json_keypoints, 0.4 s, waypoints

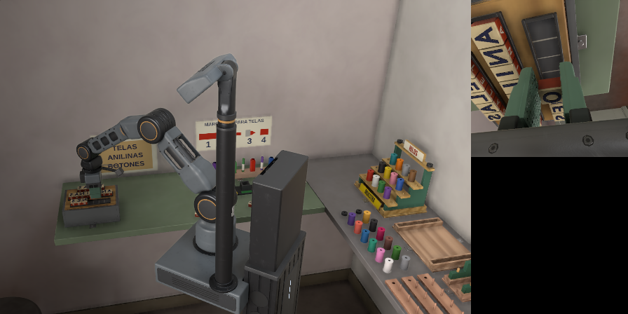R 577 15 121, -1 0 -100, -64 77 1, 23. Base. Camera -564 1139 1095, 39 -79 -47, -89 -45 3
{"arm": {"points": [578.4, 14.7, 241.1, 591.2, -1.8, 121.0, 563.5, 31.3, 121.2]}, "base": [0.0, 0.0, 0.000]}

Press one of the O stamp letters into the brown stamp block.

{"arm": {"points": [584.8, 19.6, 240.2, 590.0, 12.3, 120.1, 576.9, 27.5, 120.2]}}
